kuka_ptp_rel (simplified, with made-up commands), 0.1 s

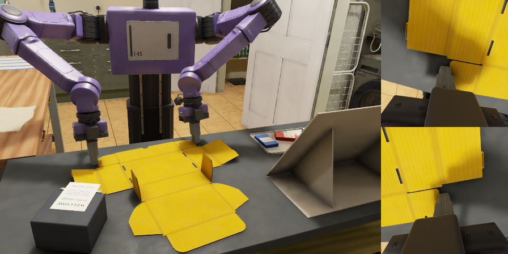R joints 109 50 46 112 -85 -60 65, 488 -221 15, 21 3 -98, 26 -96 3, 0. L joints 115 26 43 125 -87 -64 131, 393 122 15, 19 8 -98, 27 -96 -3, 0. Torso joints 791. Base. Camera 1360 -108 521, -89 19 -42, 20 98 3

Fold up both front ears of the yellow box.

R: PTP_REL {A1 1.10, A2 -0.45, A3 -0.29, A4 0.98, A5 -0.37, A6 -1.22, A7 1.88}
L: PTP_REL {A1 0.86, A2 -1.07, A3 0.41, A4 -0.27, A5 2.38, A6 -1.15, A7 -0.24}
SET_base({forward 0.1, left 0.0, turn_left -0.06})
